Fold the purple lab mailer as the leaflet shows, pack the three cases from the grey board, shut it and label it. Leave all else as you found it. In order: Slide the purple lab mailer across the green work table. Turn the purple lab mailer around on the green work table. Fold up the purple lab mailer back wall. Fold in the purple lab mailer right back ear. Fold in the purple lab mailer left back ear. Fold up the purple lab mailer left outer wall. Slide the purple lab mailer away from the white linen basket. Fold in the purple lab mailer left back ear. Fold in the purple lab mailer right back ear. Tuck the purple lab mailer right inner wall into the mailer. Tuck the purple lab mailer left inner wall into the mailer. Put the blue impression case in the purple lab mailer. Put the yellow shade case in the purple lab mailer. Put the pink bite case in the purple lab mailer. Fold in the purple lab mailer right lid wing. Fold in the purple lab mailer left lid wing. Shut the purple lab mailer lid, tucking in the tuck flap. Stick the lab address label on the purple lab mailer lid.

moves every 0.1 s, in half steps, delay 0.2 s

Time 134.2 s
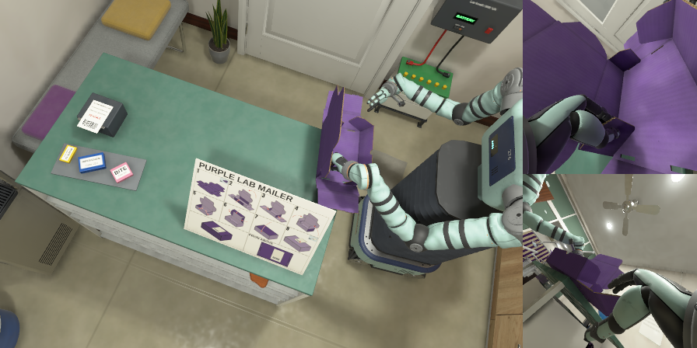C567 R636811459426534442473406479070t513498605i518581606m504581605e727801449 L587793381483598504551513415000t513464603i518456605m504455604e655785318

R463502508501504498500
R471486502505504493500
R484472498507504492500
R491462495509502488500
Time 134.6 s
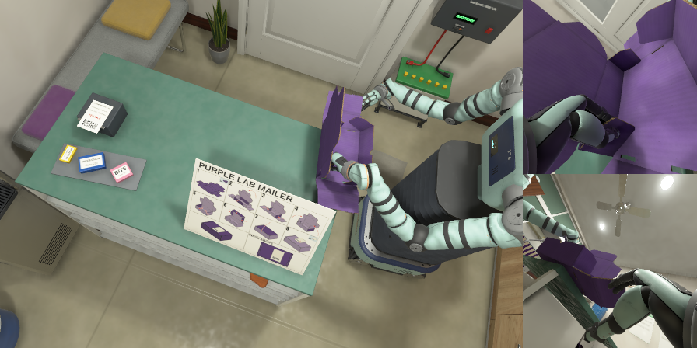C567 R627812460423533445473406481070t513498605i518581606m504581605e721800450 L587793381483598504551513415000t513464603i518456606m504455604e655785318

R496456492510500484500
R498454493514498479500
R498454493518498475500
R498452493518498473500e518490534
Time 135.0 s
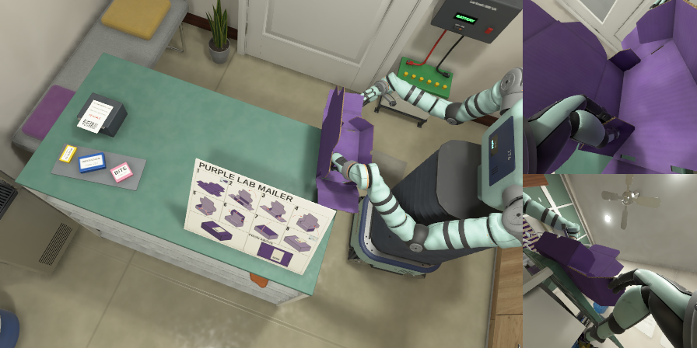C567 R626805459427544448464410474070t513498605i518581606m504581605e725800452 L587793381483598504551513415000t513464603i518456605m504455604e655785318

R497450490518498473500
R495450483520498473500i500501500
R494450476520500473500t500499500i500503500m500501500
R492452474518500475500i500503499
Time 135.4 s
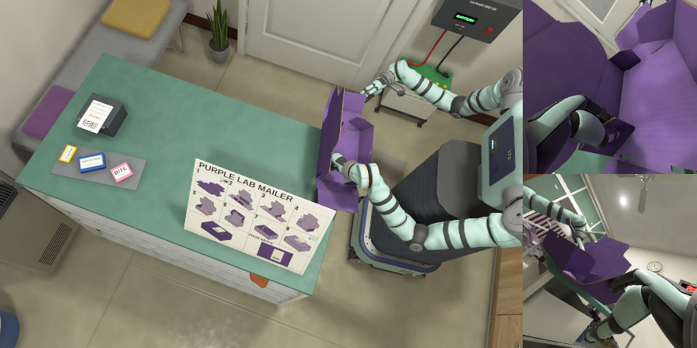C567 R626795457440566456447425461069t513498605i518579606m504581605e728797461 L587793381483598504551513415000t513464603i518456606m504455604e655785318

R493452472515500476500t500498500i500505499m500502500
R493458468514504479500i500505499
R491462465510508484500t500498500i500507499m500502500
R493470466506508489500i500506499e476494508
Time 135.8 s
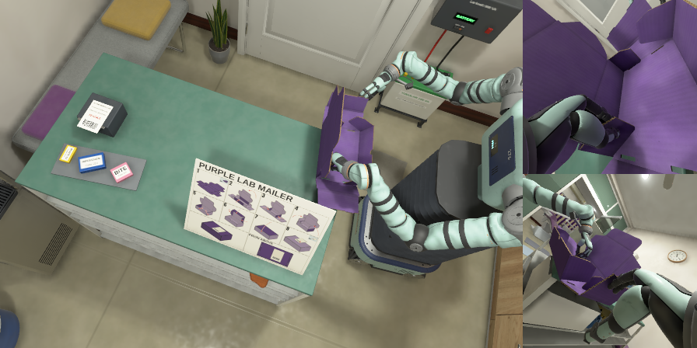C567 R625786452454582467433443452072t512496605i517581606m504582605e725791472 L587793381483598504551513415000t513464603i518456606m504455604e655785318

R494476470505506493500t500498500i500506499m500502500e478498501
R494482475504506495500
R497486480501506496500t500498500i501503499m500502500
R498490482501504496500
